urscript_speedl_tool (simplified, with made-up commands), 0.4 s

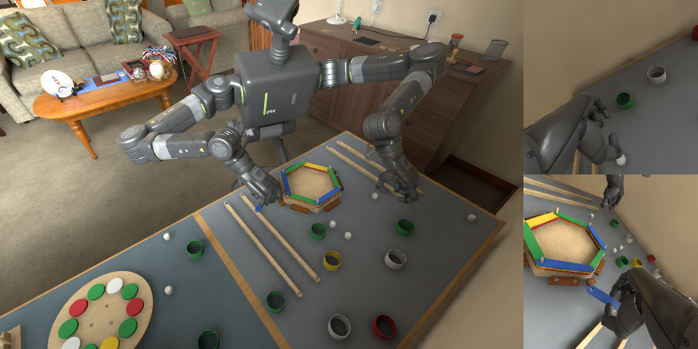R -5 589 483, 0 100 0, 90 0 -43, 5, tips 18 32 107, 18 59 108, 7 45 64, -10 42 58, -22 42 52. L 368 578 477, -5 100 -4, -77 -1 64, 17, tips 17 -25 107, 17 -69 108, 7 -43 74, -10 -40 66, -21 -39 60. Base. Camera 637, -2 70 71, 100 3 0

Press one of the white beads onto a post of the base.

right: speedl(in_tool([0.100, 0.045, -0.034, 0.00, -0.01, -0.70]), a=5)
right: rq_move(252)
right: set_thumb([0.000, 0.000, 0.000])
right: set_index([0.000, 0.000, 0.000])
right: set_middle([0.000, 0.000, 0.000])
right: set_ring([0.000, 0.000, 0.000])
right: set_little([0.000, 0.000, 0.000])
left: speedl(in_tool([-0.108, -0.192, 0.001, 0.00, -0.05, -0.30]), a=5)
left: rq_move(210)
left: set_thumb([0.000, 0.000, 0.000])
left: set_index([0.000, 0.000, 0.000])
left: set_middle([0.000, 0.000, 0.000])
left: set_ring([0.000, 0.000, 0.000])
left: set_little([0.000, 0.000, 0.000])
set_base([0.000, 0.000, 0.000])
